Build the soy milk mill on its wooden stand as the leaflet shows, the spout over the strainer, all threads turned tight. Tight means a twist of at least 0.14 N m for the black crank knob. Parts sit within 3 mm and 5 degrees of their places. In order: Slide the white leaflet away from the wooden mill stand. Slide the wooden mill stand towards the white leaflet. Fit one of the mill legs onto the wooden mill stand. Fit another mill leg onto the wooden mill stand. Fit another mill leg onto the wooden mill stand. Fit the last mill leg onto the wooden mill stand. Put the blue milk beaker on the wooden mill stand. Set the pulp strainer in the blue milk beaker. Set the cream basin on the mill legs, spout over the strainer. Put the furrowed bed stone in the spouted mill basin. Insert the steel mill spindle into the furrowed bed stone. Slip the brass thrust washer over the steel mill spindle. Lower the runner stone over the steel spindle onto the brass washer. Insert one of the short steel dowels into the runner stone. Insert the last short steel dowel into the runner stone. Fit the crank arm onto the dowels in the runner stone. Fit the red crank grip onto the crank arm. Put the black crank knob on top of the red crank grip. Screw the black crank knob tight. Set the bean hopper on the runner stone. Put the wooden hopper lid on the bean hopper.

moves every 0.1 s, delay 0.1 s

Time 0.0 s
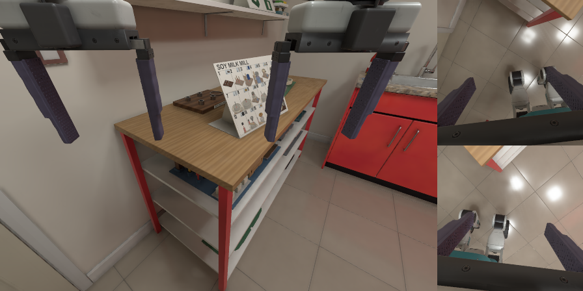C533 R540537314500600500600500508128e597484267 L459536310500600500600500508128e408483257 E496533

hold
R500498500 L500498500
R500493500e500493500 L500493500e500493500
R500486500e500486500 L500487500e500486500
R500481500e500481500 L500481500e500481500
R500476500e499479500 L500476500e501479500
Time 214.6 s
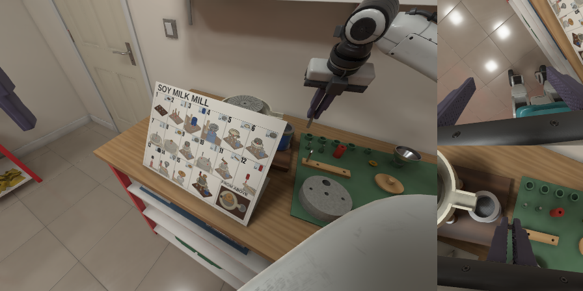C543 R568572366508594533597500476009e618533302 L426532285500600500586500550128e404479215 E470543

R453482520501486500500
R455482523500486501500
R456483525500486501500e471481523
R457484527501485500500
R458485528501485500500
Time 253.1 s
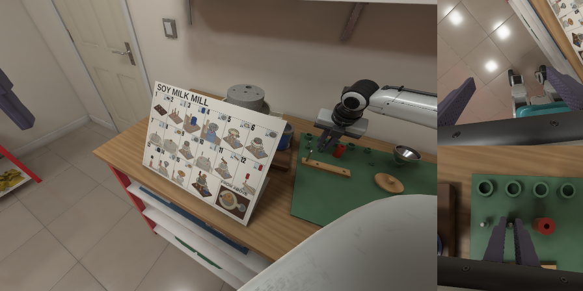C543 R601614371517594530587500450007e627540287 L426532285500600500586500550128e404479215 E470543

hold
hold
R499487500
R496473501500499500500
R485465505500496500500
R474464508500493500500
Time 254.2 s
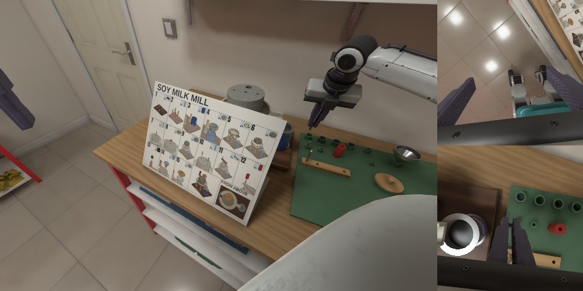C543 R580587377511594533595500468007e619535300 L426532285500600500586500550128e404479215 E470543

R461467512500490500500
R461467511500490500500e478482523
R461467511500490500500e477481522
R461466511501490501500
R460468511500490500500
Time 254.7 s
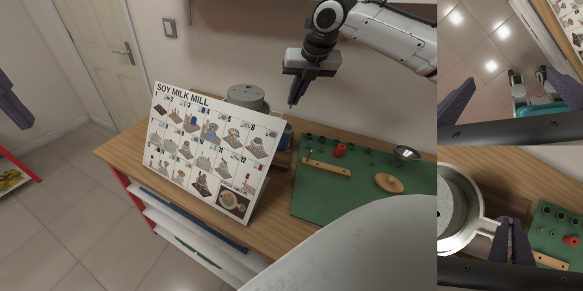C543 R558569383505594534599500486007e607527313 L426532285500600500586500550128e404479215 E470543

R460468512500489500500
R459469512500489500500
R458471512501489501500
R456474512501489500500
R454480512501489500500e463482513
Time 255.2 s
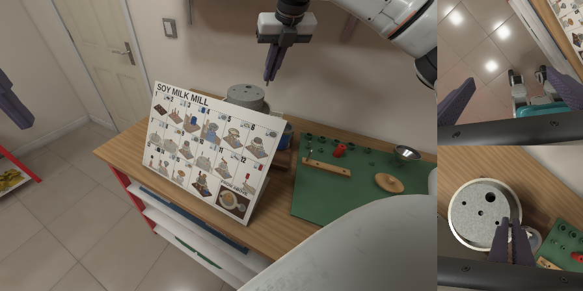C543 R536552389497594534600500507007e588517323 L426532285500600500586500550128e404479215 E470543

R454488513501489500500
R462505511501490501500
R471521508500492501500
R483527505500495501500
R493525503501497500500
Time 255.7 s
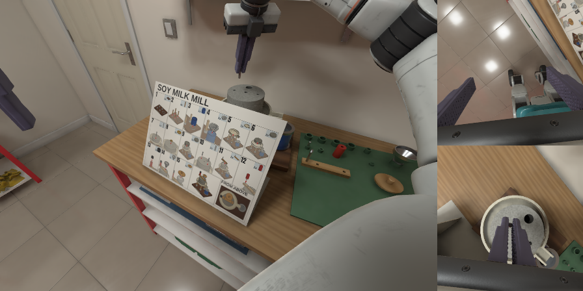C543 R515554395491594533597500525007e576517327 L426532285500600500586500550128e404479215 E470543

R499515500
hold
R500500500
hold
R500501500
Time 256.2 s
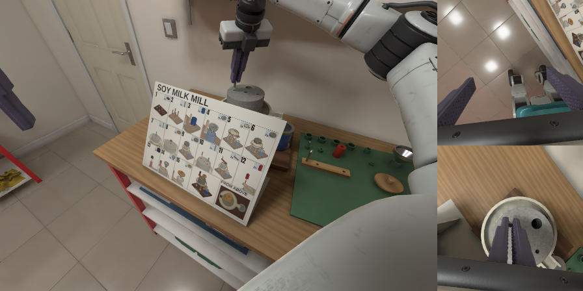C543 R514559395491594534597500526007e577518328 L426532285500600500586500550128e404479215 E470543

R500502500
R500504501
R499506501
R499506501
R500505501
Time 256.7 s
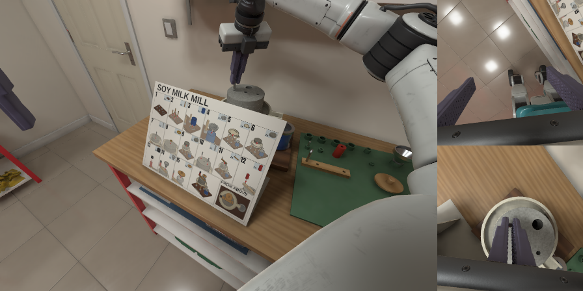C543 R514561395491594533597500526007e577519328 L426532285500600500586500550128e404479215 E470543

R500505500
R500506500
R500507500499500500500
R500507501
R500505500
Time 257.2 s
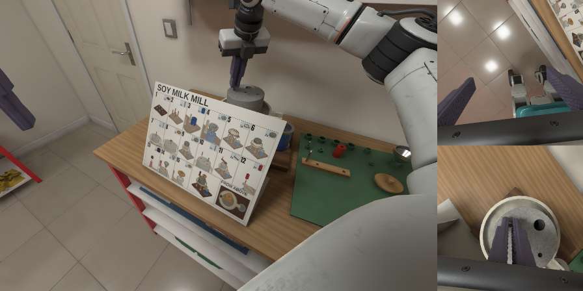C543 R514564395491594533597500526007e577521328 L426532285500600500586500550128e404479215 E470543

R500505500
R500506500
R500505500
R500503500
hold
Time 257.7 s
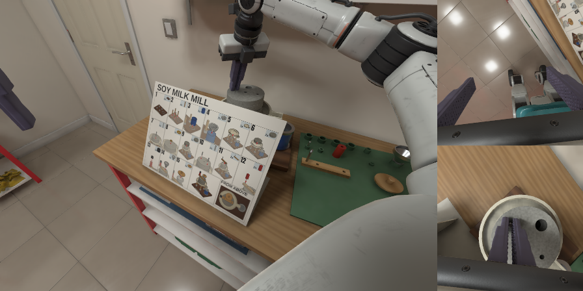C543 R514567395491594533596500526007e578522328 L426532285500600500586500550128e404479215 E470543

hold
R500502500500500500515
hold
hold
hold
hold
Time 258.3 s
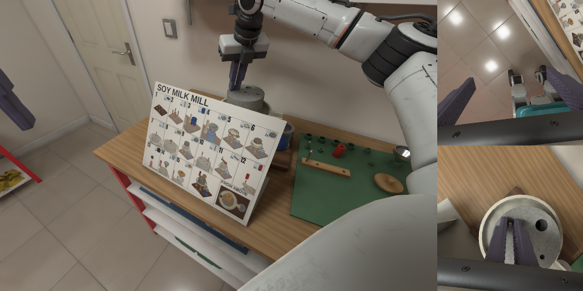C543 R514567395490594533596500526022e578522328 L426532285500600500586500550128e404479215 E470543

hold
hold
hold
R502487501e497491499
R506474500500501500500e499487497
R518470495500504500500e509489494
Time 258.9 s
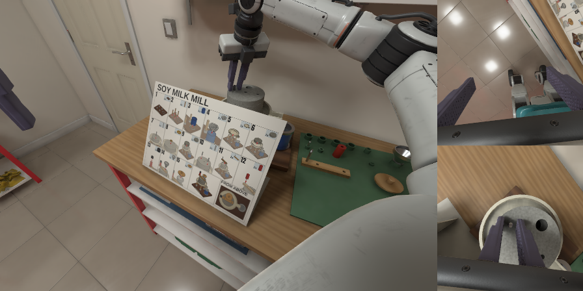C543 R515563395491594533597500526022e577519327 L426532285500600500586500550128e404479214 E470543

R533478490500507500500e522494491
R545491488500509500500
R552503487500510500500
R554510486499510500500
R553513486499510499500
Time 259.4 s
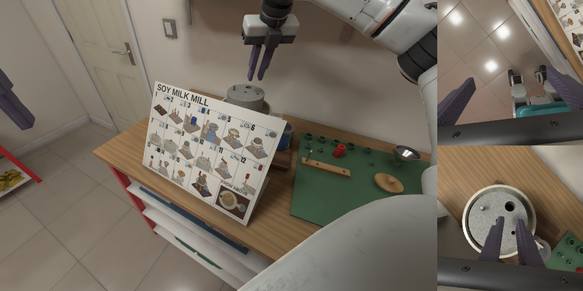C543 R536557390495594535599501511022e595521320 L426532285500600500586500550128e404479215 E470543

R552516486499510499500
R552518486499510500500
R551521486500510500500
R549524487500509499500
R546528488499509499500
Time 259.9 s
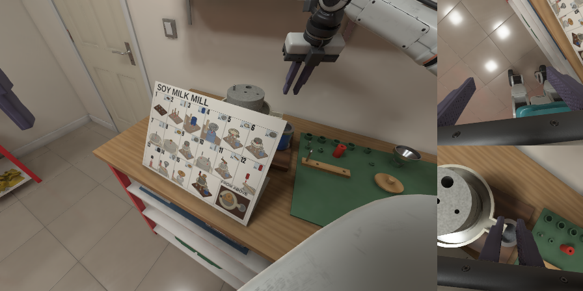C543 R564567382502594535600501493022e614531307 L426532285500600500586500550128e404479215 E470543

R544533489499508500500
R539538490500507500500
R534543490500507500500
R525547492500506500500
R518548495500505500500
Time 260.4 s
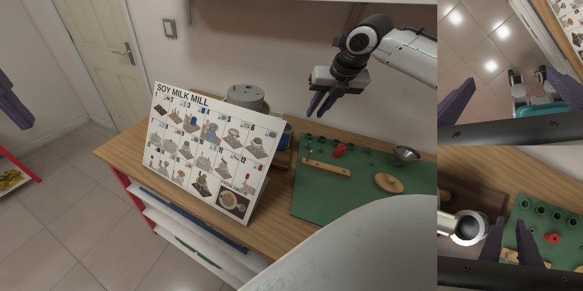C543 R584585377507594534598500480022e623537295 L426532285500600500586500550128e404479215 E470543

R510542497e503505492
R505531499500502500500e500504497
R502516500e500502499
R500505500500500500500e500500500
Re500500500
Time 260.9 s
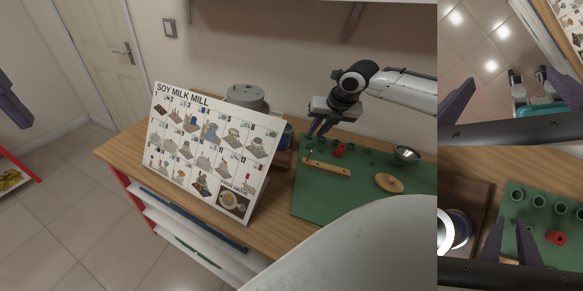C543 R590604376509594533597500474022e625539290 L426532285500600500586500550128e404479215 E470543

hold
R500501500
R500510500
R499521501
R499523501
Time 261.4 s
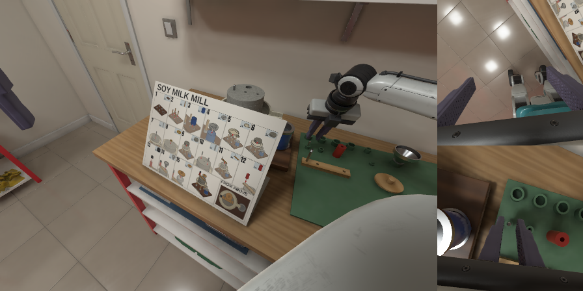C543 R590609376509594533597500474022e625539291 L426532285500600500586500550128e404479215 E470543

R500519501
R500511500
hold
hold
R500500500500500500478
hold
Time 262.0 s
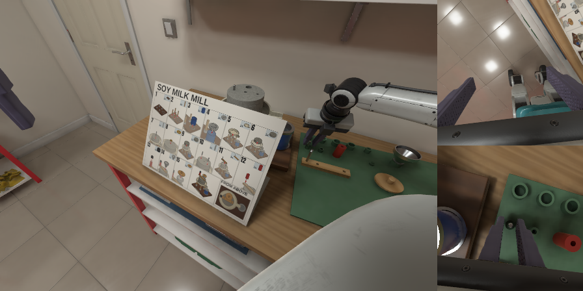C543 R590614376509594533597500475022e625539292 L426532285500600500586500550128e404479215 E470543

hold
hold
hold
hold
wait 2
R500487500
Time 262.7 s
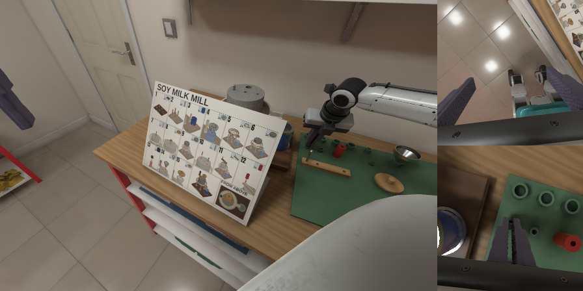C543 R590614376509594533597500475007e625539292 L426532285500600500586500550128e404479215 E470543

R499472500500499500500
R494460501500498500500
R488454502500496500500
R480454504500494500500
R474456506500493500500
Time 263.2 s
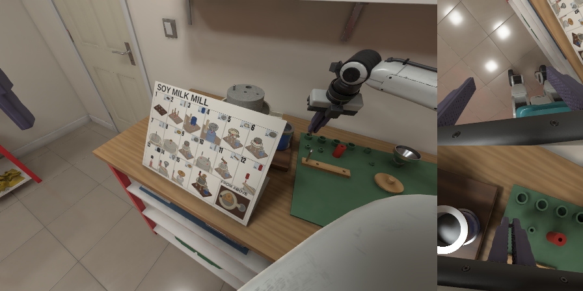C543 R584593377506594534598501480007e624538293 L426532285500600500586500550128e404479215 E470543

R468459508499492499500
R464462508499490500500
R461465509500490500500
R460467509501490500500e479483523
R458468509500489500500
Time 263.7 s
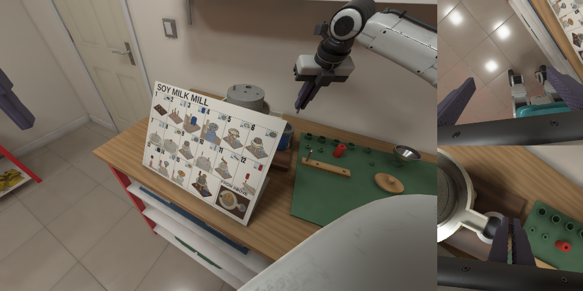C543 R567574381501594534600500496007e616533304 L426532285500600500586500550128e404479215 E470543

R458467509501489500500
R458470509501489500500
R458471509500489500500
R459477509500489501500
R462485508501490501500
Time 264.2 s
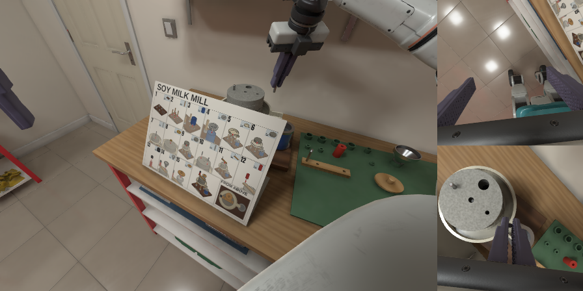C543 R542556386493594533598500519007e599521318 L426532285500600500586500550128e404479215 E470543

R473501505501493500500
R485512503500496500500
R494511502
R499504501
hold
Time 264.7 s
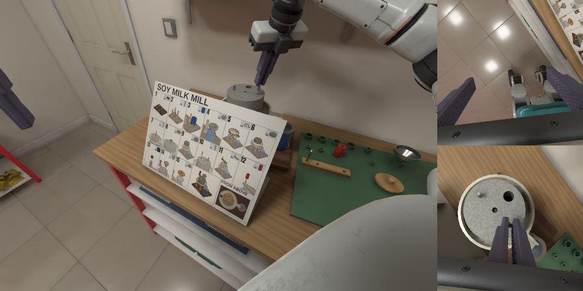C543 R534559388491594533597500526007e595521321 L426532285500600500586500550128e404479215 E470543

hold
R500501500
R500503500
R500505500
R500505500
R500505500
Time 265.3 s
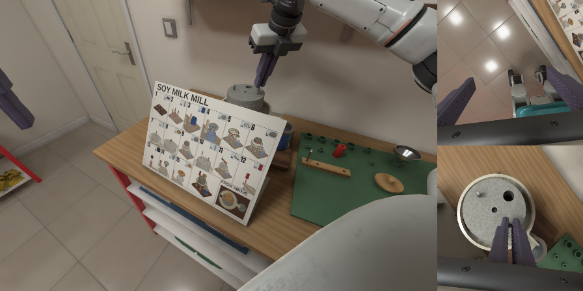C543 R534560388491594533597500526007e595522320 L426532285500600500586500550128e404479215 E470543

R499506500
R499506500
R500506500
R500506500
R500505500
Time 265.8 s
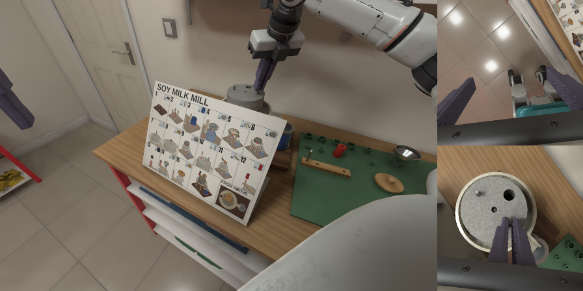C543 R534563388491594533597500526007e595523320 L426532285500600500586500550128e404479215 E470543

R500505500
R500506500
R500506500
R500504500
R500502500
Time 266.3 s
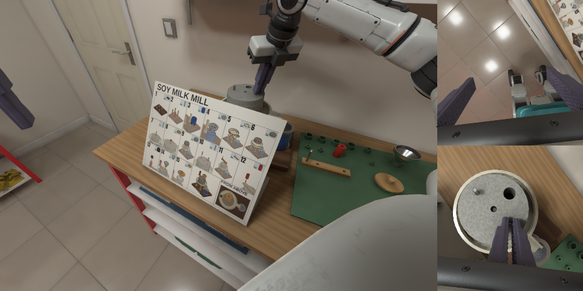C543 R534566388491594533597500526007e596524320 L426532285500600500586500550128e404479215 E470543

hold
hold
R500502500500500500515
hold
hold
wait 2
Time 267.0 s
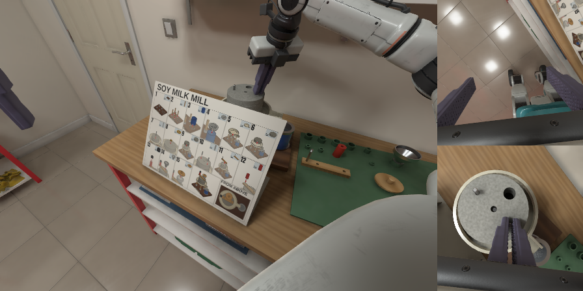C543 R534566388491594534597500526007e596524320 L426532285500600500586500550128e404479215 E470543

hold
hold
hold
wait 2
R501487500500499500500
R503475499499498500500e498489499
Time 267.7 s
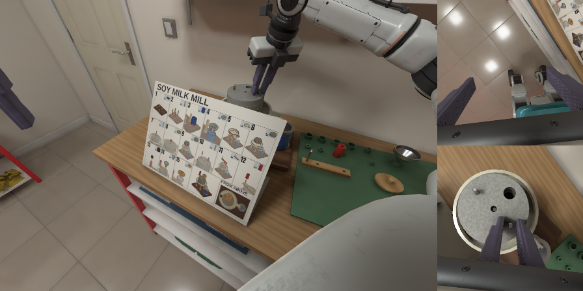C543 R534565387491594533596500526022e596524320 L426532285500600500586500550128e404479215 E470543

R512477492499494500500
R522489485498490499506
R533506479497487499500
R538519476497484499513
R540526474497483498500
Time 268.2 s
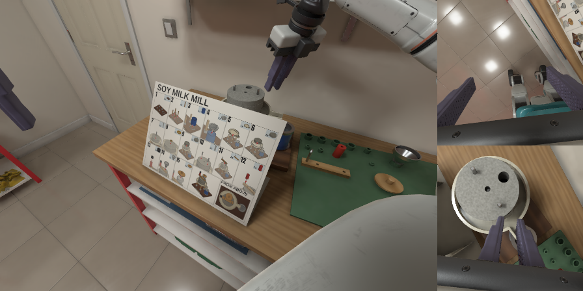C543 R545561380486595529591500542025e603524315 L426532285500600500586500550128e404479215 E470543

R540528474497483498506
R539529474497484498500
R540529475497484497505
R540528475497483497500
R540528474497483497500
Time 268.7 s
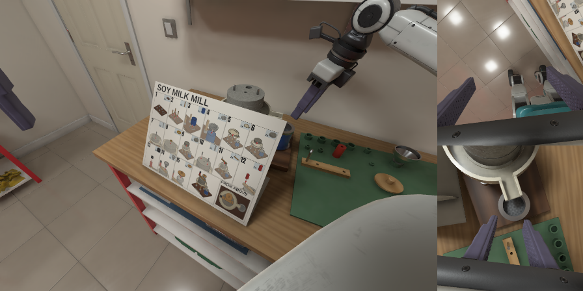C543 R569578365482597518570499571046e623537295 L426532285500600500586500550128e404479215 E470543

R540528474497484497500e515516468
R540528475497484497500e513516470
R539529476498484497500
R537529477498485497500
R528526483499488498500
